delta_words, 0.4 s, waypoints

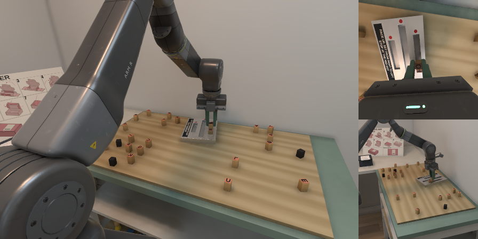R 118 355 756, 3 99 14, 98 0 -21, 17. Camera 423, -2 41 91, 100 4 0

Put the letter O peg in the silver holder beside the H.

R down 18 near 3 close 17
